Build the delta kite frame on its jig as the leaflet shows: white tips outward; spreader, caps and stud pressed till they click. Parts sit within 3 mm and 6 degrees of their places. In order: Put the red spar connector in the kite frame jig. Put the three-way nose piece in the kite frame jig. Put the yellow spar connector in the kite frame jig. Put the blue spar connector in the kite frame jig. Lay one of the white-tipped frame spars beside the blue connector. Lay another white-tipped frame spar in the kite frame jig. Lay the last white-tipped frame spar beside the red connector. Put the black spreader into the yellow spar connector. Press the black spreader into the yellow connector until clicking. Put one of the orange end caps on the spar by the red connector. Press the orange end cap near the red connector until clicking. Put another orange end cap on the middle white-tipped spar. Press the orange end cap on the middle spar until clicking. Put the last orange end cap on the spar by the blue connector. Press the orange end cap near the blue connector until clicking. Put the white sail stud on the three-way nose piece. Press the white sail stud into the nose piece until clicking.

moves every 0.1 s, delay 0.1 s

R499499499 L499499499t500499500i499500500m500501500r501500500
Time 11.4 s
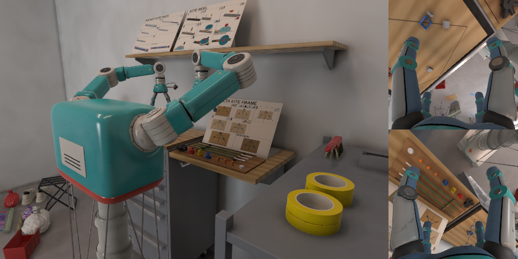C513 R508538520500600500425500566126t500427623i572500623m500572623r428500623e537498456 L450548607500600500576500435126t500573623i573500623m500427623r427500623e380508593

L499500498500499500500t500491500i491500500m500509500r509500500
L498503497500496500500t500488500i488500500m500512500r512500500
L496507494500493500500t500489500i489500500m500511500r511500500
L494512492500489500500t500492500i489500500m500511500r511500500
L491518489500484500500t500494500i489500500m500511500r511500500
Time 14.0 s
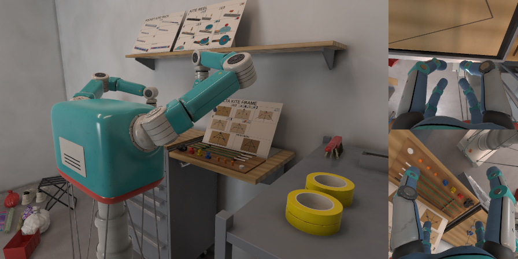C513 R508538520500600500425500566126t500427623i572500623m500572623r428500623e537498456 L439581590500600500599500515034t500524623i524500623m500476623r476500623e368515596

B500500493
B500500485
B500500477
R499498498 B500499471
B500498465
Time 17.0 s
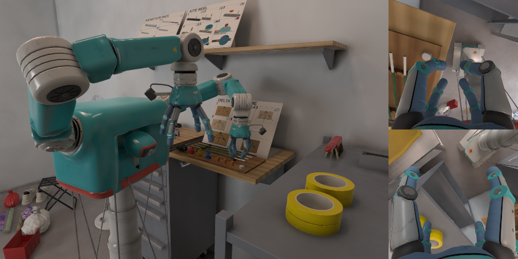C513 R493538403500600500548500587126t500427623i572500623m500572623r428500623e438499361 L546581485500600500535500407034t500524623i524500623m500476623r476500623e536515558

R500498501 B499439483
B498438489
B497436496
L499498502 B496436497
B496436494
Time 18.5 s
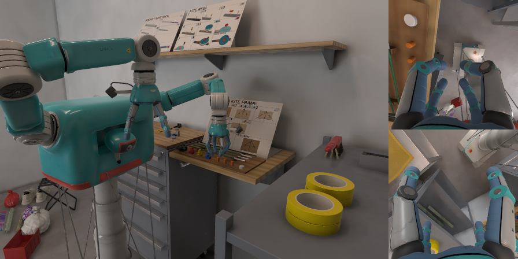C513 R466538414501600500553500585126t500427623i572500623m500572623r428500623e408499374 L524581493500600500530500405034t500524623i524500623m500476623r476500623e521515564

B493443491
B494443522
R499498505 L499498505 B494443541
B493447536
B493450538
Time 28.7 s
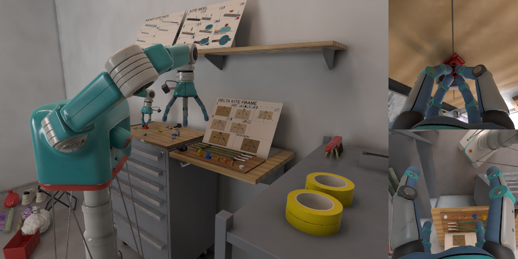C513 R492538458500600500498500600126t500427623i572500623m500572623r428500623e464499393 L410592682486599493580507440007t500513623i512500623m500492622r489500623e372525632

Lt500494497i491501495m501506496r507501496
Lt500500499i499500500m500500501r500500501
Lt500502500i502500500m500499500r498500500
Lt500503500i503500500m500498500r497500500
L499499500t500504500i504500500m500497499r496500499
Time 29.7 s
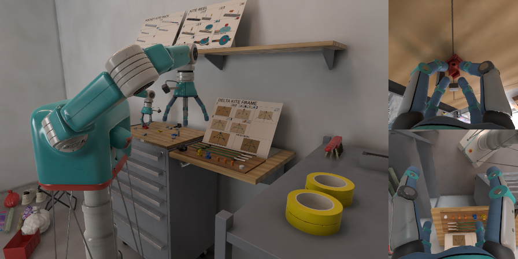C513 R492538458500600500498500600126t500427623i572500623m500572623r428500623e464499393 L410592682486599493580507440027t500523623i522500623m500482622r479500623e372525632

L499498501m500493502
L498495501m500492502
L498491501m500492502
L499486500m500493502
L500482500e498502500
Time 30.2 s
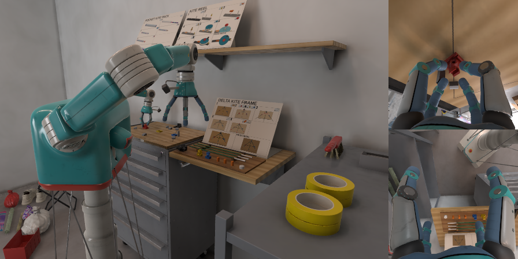C513 R492538459500600500498500600126t500427623i572500623m500572623r428500623e464499393 L410591682486599493580507440032t500523623i523500624m500477623r477500623e372525631

L500481500m500501500
L500483500m500504499
L499488500
L499493500
hold
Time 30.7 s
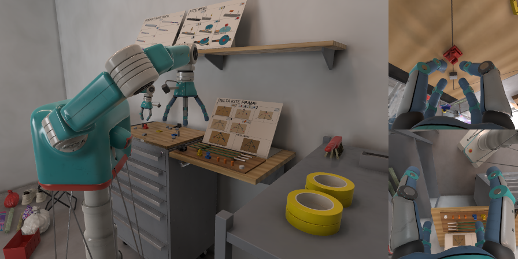C513 R492538459500600500498500600126t500427623i572500623m500572623r428500623e464499393 L410582682486599493580507440033t500523623i523500624m500476624r477500623e371525631

L500498500
hold
hold
L502498496t500509501i509500500m500492500r491500500
L504498491t500515501i515500500m500485500r485500500
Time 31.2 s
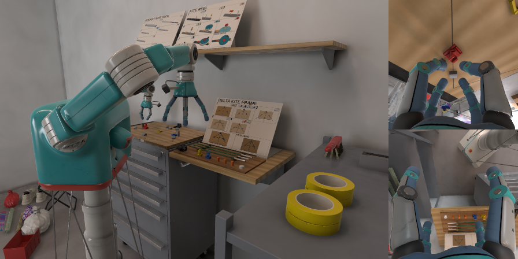C513 R492538459500600500498500600126t500427623i572500623m500572623r428500623e464499393 L410582682486599493580507440032t500523623i523500624m500477623r477500623e371524631

L508497484t500513500
L512496478
L517494470
L520494463e494503498
L523495458
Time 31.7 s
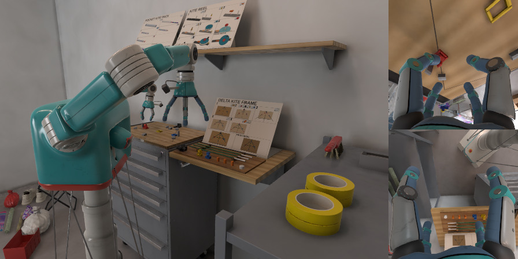C513 R492538459500600500498500600126t500427623i572500623m500572623r428500623e464499393 L416580672486599493579507440061t500537623i537500624m500463623r463500623e368524629

L525495455
L525496454499501500500
L526497454499503499500
L526498454499506498500e510502505
L525498454499508498500e512503506
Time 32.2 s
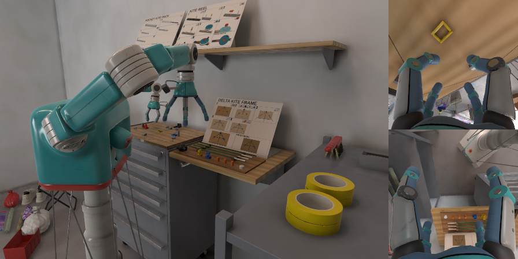C513 R492538458500600500498500600126t500427623i572500623m500572623r428500623e464499393 L430578648486599493578507438062t500538623i538500624m500462623r462500623e369523629

L526498454499510497500
L526499454499512497500
L526500453499513497500
L525500453499513497500
L525500454499513497500
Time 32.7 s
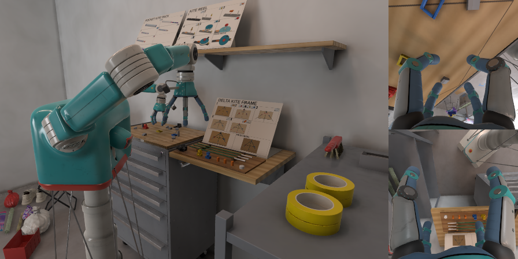C513 R492538459500600500498500600126t500427623i572500623m500572623r428500623e464499393 L445578623489599495565503424062t500538623i538500624m500462623r462500623e379522633

L525501454499513497500
L526501454500513497500
L526502454500513497500
L525502454500513497500
L525503454500513497500
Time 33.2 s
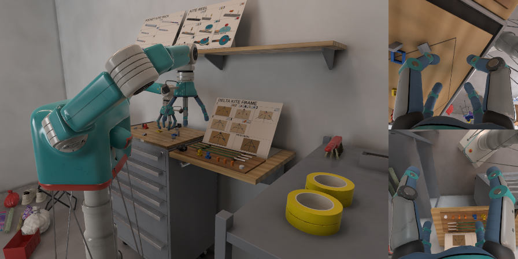C513 R492538459500600500498500600126t500427623i572500623m500572623r428500623e464499393 L460579598493600497544501410062t500538623i538500624m500462623r462500623e401518636

L525504454500513497500e553491488
L525505455500513497500e552490484
L524504458500512497500e549493481
L521505462500511498500e544497480
L517505468500509498500e536499481
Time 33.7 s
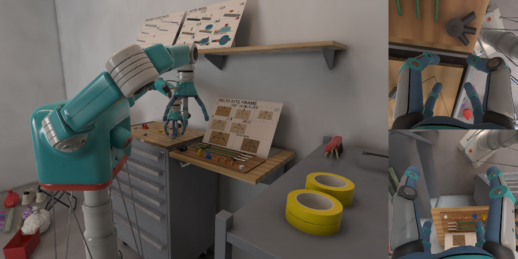C513 R492538458500600500498500600126t500427623i572500623m500572623r428500623e464498393 L474582573497600499520500402062t500538623i538500624m500462623r462500623e430514629

L513504474500507498500e527499484
L508502483500505498500
L505501490500503499500
L502500495
hold
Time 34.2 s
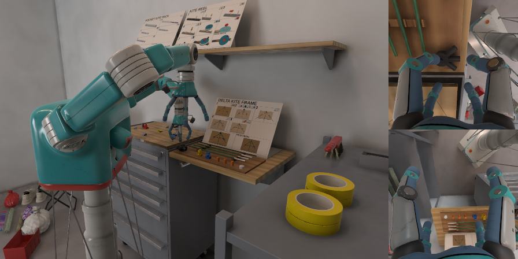C513 R492538458500600500498500600126t500427623i572500623m500572623r428500623e464498393 L481585561500600500508500400062t500538623i538500624m500462623r462500623e444514621

hold
hold
L499502501
L499507501500501500500
L499513501
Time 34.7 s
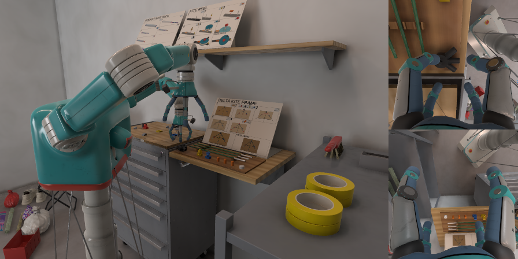C513 R492538459500600500498500600126t500427623i572500623m500572623r428500623e464498393 L481585561500600500508500400062t500538623i538500624m500462623r462500623e445514621

L499518501
L498519501
L499517501
L499513501
L499509500
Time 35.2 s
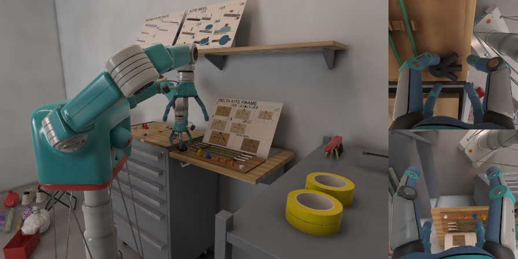C513 R492538459500600500498500600126t500427623i572500623m500572623r428500623e464498393 L481595561500600500507500400062t500538623i538500624m500462623r462500623e447518621

L499504499500501499500
hold
L499499500500500500500
Lt500496500i495500500m500505500r505500500
Lt500495500i494500500
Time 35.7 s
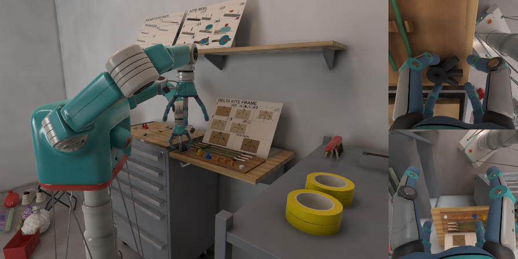C513 R492538459500600500498500600126t500427623i572500623m500572623r428500623e464498393 L481598561500600500507500400062t500538623i538500624m500462623r462500623e448520621

Lt500495500m500505500r506500500
Lt500495500i494500500m500506500r506500500
Lt500495500i494500500m500506500r506500500
Lt500495500i494500500m500506500r506500500
Lt500495500i499500499m500500499r506500499
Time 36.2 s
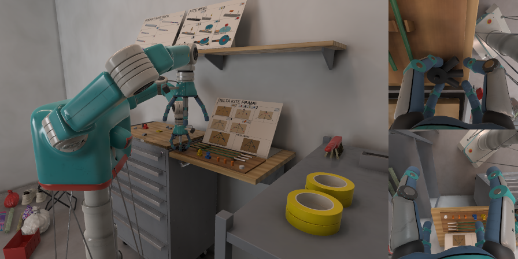C513 R492538459500600500498500600126t500427623i572500623m500572623r428500623e464498393 L481598561500600500507500400048t500530623i531500624m500469624r470500623e448520621

Lt500495500m500500499r506500500
Lt500495500r505500500
Lt500495500r505500500
Lt500495500r505500500
Lt500495500r505500500
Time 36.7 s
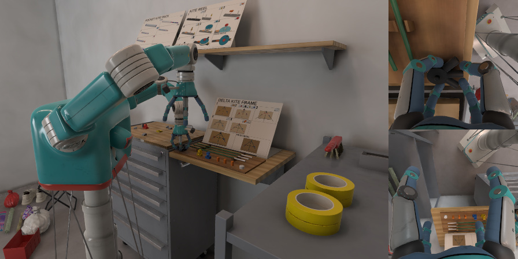C513 R492538459500600500498500600126t500427623i572500623m500572623r428500623e464498393 L481598561500600500507500400041t500522623i531500623m500468623r478500623e448520621

Lt500495500r505500500
Lt500495500r506500500
Lt500495500r506500500
Lt500498499i496500499m500504499r504500498
Lt500495497i489500497m500511497r509500495
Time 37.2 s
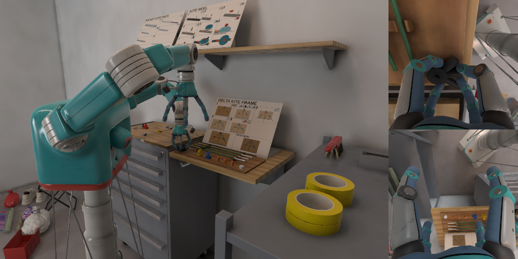C513 R492538459500600500498500600126t500427623i572500623m500572623r428500623e464498393 L481598561500600500507500400034t500516624i531500623m500468623r484500624e448520621

Lt500491494i484500494m500517494r515500491
L499498500t500489494i483500494m500516495r516500491
L499494500t500490495
L499489500
L499484500
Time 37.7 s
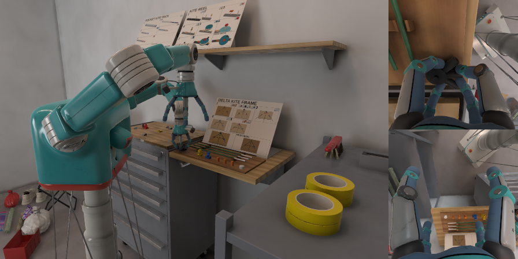C513 R492538459500600500498500600126t500427623i572500623m500572623r428500623e464498393 L481597561500600500507500400029t500514622i528500622m500472622r486500622e447519621

L499478501
L499471504
L498467511e483486506
L496473526
L494481541
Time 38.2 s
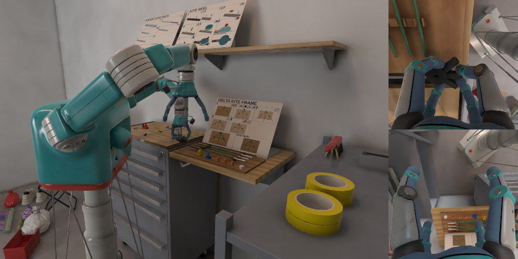C513 R493538458500600500498500600126t500427623i572500623m500572623r428500623e464498393 L481584563500600500507500400029t500514622i528500622m500472622r486500622e442514622

L493487550
L493491553
L493494553
L493495553
L493496553
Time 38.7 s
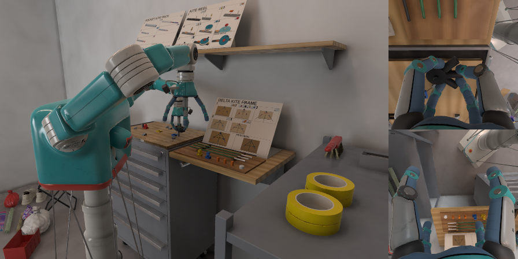C513 R492538459500600500498500600126t500427623i572500623m500572623r428500623e464498393 L477578589500600499507499400029t500514622i528500622m500472622r486500622e420516633

L492497553
L492497553
L493498553
L493499553
L493499553
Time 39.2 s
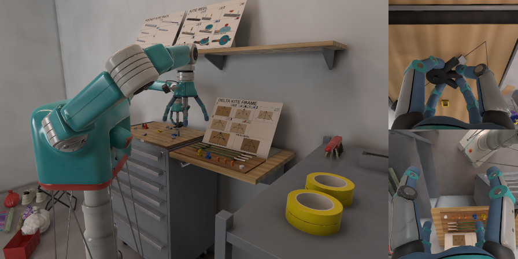C513 R492538459500600500498500600126t500427623i572500623m500572623r428500623e464498393 L473577619500600499507499400029t500514622i528500622m500472622r486500622e403518636

L493499554
L493500553
L493501553i485501494m501514495r514501492
L493502553
L493502553i485501494m501514495r514501492
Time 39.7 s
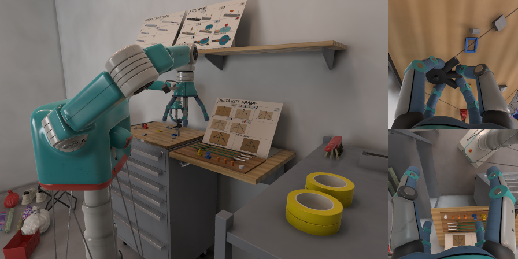C513 R492538459500600500498500600126t500427623i572500623m500572623r428500623e464498393 L469577648500600499507499400029t500514622i528500622m500472622r486500622e398519636

L493503553i485501495r514501493
L493504550i485501495r514501493
L494505545i485501495r514501493
L495504538i485501494m501514495r514501492
L496503530i485501494m501514495r514501492e519503499
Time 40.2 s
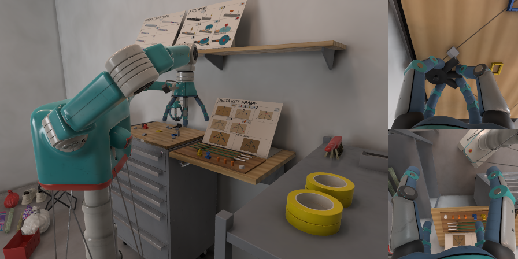C513 R492538459500600500498500600126t500427623i572500623m500572623r428500623e464498393 L466580676500600499507499400029t500514622i528500622m500472622r486500622e405521636

L497502520i485501494m501514495r514501492
L498500512t500491496i485502495m501514496r514501493
L497500506i485502495m501514496r514502493
L499499502i485502495m501514496r514502493
Li484502495m501514495r514502493
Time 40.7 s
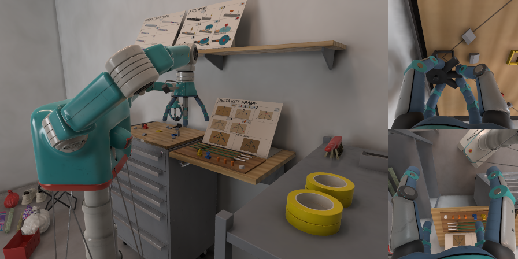C513 R492538459500600500498500600126t500427623i572500623m500572623r428500623e464499393 L464582686500600500507500400029t500514622i528500622m500472623r486500622e412522636

Lt500491495i484502494m501514494r514502492
L499499500i484502494m501514494r514502492
L499502500i485502494m501514495r514502493
L499507500i485502494m501514495r514502493
L499513500i485502494m501514495r514502493
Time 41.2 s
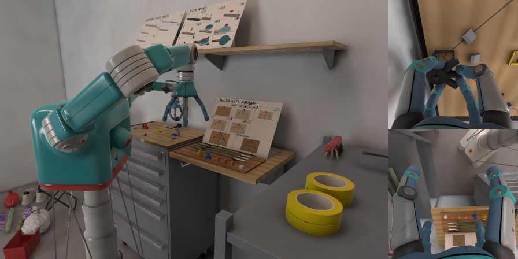C513 R492538459500600500498500600126t500427623i572500623m500572623r428500623e464499393 L464582686500600500507500400029t500514622i528500622m500472622r486500622e412522636

L499517500i485502495m501514496r514502493
L499517499i485502495m501514496r514502493
L499515499i485502494m501514495r514502492
L499510500501499501500i485502494m501514495r514502493
L500507500i484502494m501514495r514502493
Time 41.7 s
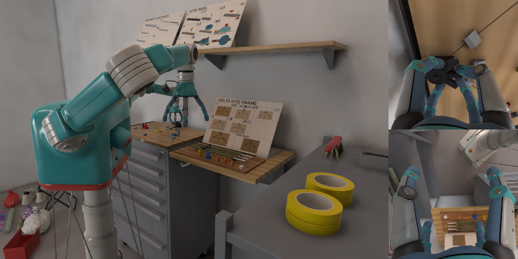C513 R492538459500600500498500600126t500427623i572500623m500572623r428500623e464499393 L464591686500600500507500400029t500514622i528500622m500472623r486500622e413524636

L499505500500500500500i485502495m501514495r514502493
L499504500i485502495m501514495r514502493
L499503500i485502495m501514495r514502493
L499502500i484502494m501514495r514502493
L499501500i484502494m501514495r514502493
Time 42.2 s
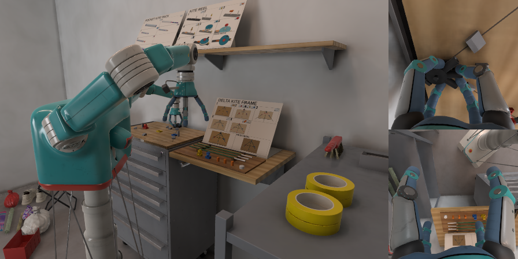C513 R492538459500600500498500600126t500427623i572500623m500572623r428500623e464499393 L464595686499600501508501400029t500514622i528500622m500472623r486500622e414525637

Lt500494497i488502496m501511496r511502495
Lt500498499i496501499m500504499r504501498
Lt500501500i501500500m500499500r499500500
Lt500502500i502500500m500498500r498500500
Lt500503500i503500500m500497500r497500500
Lt500504500i504500500m500496500r496500500
Lt500518500i513500500m500487500r481500500
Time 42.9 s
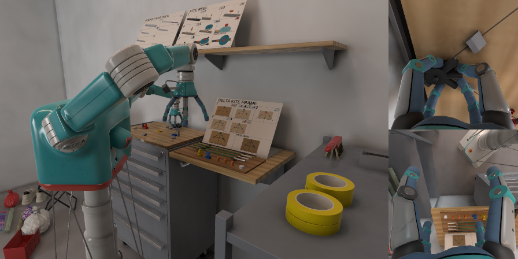C513 R492538459500600500498500600126t500427623i572500623m500572623r428500623e464499393 L464595686500600501508501400035t500518622i531500623m500469623r482500623e413525637

Lt500519500i516500500m500486500r480500500
Lt500514500i510500500m500491500r485500500
Li501500500m500499500
L500498500i495500500m500504500
L500495500i493500500m500506500
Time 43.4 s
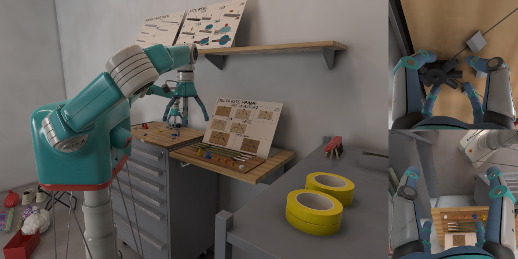C513 R492538459500600500498500600126t500427623i572500623m500572623r428500623e464499393 L464595686499600501508501400065t500536623i543500623m500458623r464500623e414525637

L499491500
L499485500
L499479500
L499477500
L500477500
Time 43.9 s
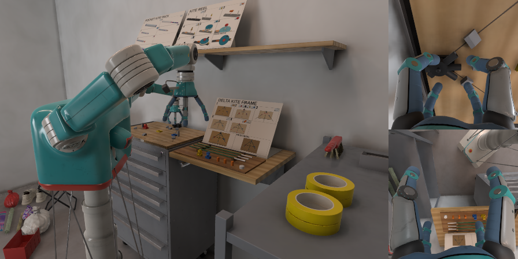C513 R492538459500600500498500600126t500427623i572500623m500572623r428500623e464499393 L464588686500600501508501400061t500537623i537500623m500463623r463500623e412524636

L500482500
L499488500
L499494500
hold
hold
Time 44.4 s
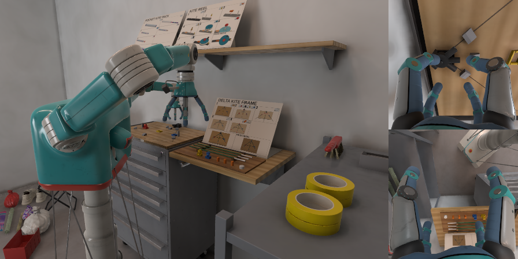C513 R492538459500600500498500600126t500427623i572500623m500572623r428500623e464499393 L464582686500600500508501400060t500537623i537500623m500463623r463500623e412522636

L501498495t500497500i496500500m500504500r504500500
L502497490500499500500t500489500i488500500m500512500r512500500
L504496482500497500500
L507495473500495500500t500497500i497500500m500503500r502500500
L509495464500494500500t500496499i493500498m500507498r507500498
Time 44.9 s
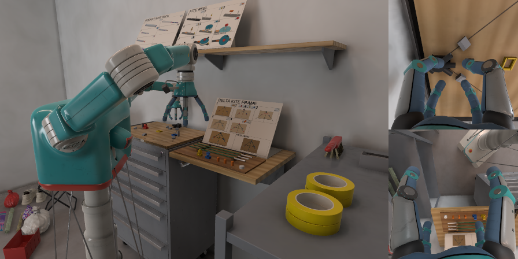C513 R492538459500600500498500600126t500427623i572500623m500572623r428500623e464499393 L466581680499600501511501401041t500527623i528500623m500472623r473500623e409521636

L512494456500493499500t500498500i497500500m500503500r503500500
L513494451500492499500t500498500i497500499m500504499r504500499
L514494448499492500500t500495498i492500497m500508497r509500497
L515496447499492500500t500500501i500500501m500500501r501500500
L515497447500491500500t500497499i495500499m500505499r505500499
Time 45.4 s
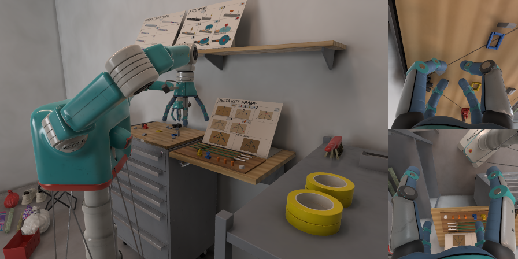C513 R492538459500600500498500600126t500427623i572500623m500572623r428500623e464499393 L473578655500600500524501403031t500523622i522500621m500479621r479500621e403520636

L514497446500491500500t500501501i502500502m500497502r496500502
L514498447499491500500t500498500i497500500m500503500r503500500
L514499447499491500500t500501501i503500501m500497501r497500501e518495497
L515499447499491500500i502500501m500498501
L515498446500492499500r497500501
